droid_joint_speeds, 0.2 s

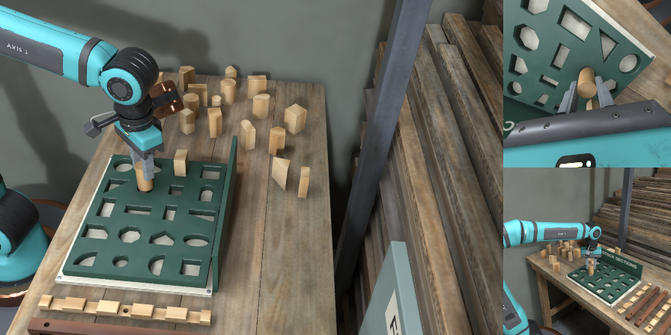R joints 12 -17 119 0 78 -55, 473 -87 79, 0 0 -100, -68 74 0, 32. Camera 695 -863 791, 0 75 -67, 100 3 4

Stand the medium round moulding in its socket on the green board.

[0.01, 0.00, 0.02, 0.00, -0.02, -0.01, 1.00]
